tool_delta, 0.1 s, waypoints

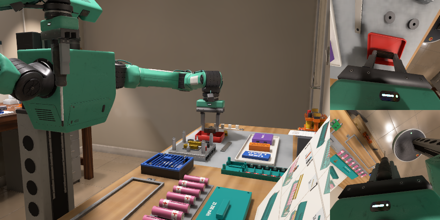R -259 4 711, -1 100 0, -71 -1 70, 29. L 190 261 1175, 0 100 0, -94 0 34, 49. Base. Camera 309, 0 15 99, 100 1 0

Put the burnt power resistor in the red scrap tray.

R500500500500499499471 L500500520500500500490 B500500500
